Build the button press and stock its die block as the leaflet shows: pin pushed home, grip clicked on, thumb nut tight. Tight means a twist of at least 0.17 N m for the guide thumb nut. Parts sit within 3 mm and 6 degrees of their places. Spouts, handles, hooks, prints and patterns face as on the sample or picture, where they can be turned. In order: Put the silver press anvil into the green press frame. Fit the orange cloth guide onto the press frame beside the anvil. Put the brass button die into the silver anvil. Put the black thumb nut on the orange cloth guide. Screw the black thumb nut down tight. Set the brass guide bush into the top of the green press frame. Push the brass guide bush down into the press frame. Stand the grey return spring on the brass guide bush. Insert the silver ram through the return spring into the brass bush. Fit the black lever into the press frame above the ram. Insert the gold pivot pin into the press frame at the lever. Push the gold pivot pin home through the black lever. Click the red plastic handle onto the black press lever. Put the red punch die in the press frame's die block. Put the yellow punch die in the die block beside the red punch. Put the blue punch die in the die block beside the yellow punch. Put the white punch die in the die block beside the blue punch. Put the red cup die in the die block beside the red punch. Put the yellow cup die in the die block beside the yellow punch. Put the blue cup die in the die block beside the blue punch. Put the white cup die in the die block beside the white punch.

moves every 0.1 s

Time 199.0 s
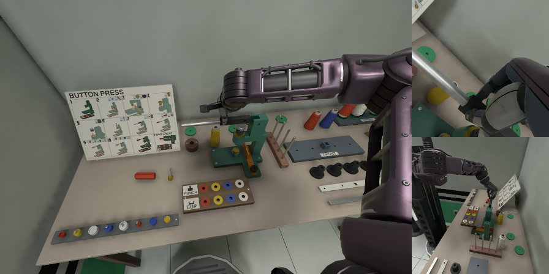C549 R516596350509600502486499599004t513528604i513550605m506538553r491536547l482535542e578536303

R499497498
hold
hold
hold
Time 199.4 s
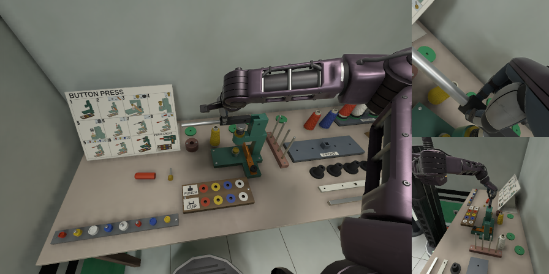C549 R516596350509600502486499599004t513528604i513550605m506538553r491536547l482535542e578536303

R499499499
R500500499
R501502498
R502503498
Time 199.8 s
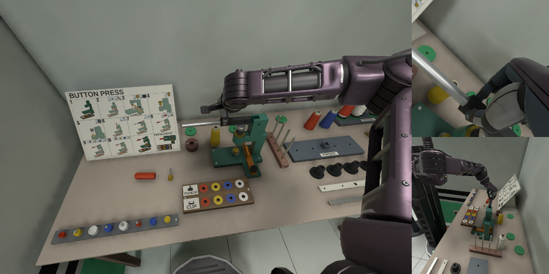C549 R517597350509600502486499599004t513528604i513550605m506538553r491536547l482535542e579537303

R501503498500500501500
R501502499
hold
hold
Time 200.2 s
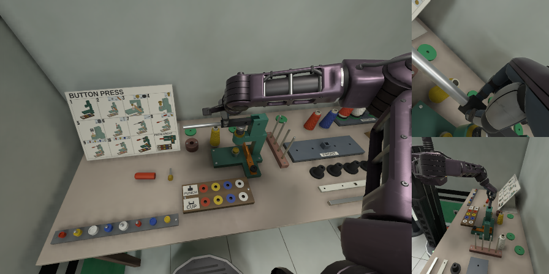C549 R517598350508600502486499599004t513528604i513550605m506538553r491536547l482535542e579538303

hold
hold
R500499499
R501500499500500501500
